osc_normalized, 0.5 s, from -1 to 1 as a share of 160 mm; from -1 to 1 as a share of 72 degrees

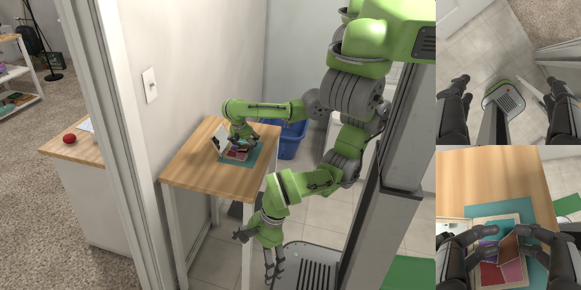R 434 -149 877, -6 -45 -89, -99 13 0, 20, tips 18 -20 129, 18 16 128, -18 23 130, -18 -22 130. L 237 422 926, 20 3 -98, 79 -60 14, 126, tips 18 74 147, 18 -74 147, -18 -74 147, -18 74 147. Base. Camera 130 934 1644, 31 -76 -57, -94 -35 -3

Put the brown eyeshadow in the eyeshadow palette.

[-0.066, -0.022, -0.045, 0.000, 0.001, -0.007, 0.68, 0.000, 0.000, 0.000, 0.000, 0.000, 0.000, 0.000, 0.000, 0.000, 0.000, 0.000, 0.000, 0.000, 0.000, 0.000, 0.000, 0.000, 0.000, -1.00, 0.000, 0.000, 0.000, 0.000, 0.000, 0.000, 0.000, 0.000, 0.000, 0.000, 0.000, 0.000, 0.000, 0.000, 0.000]
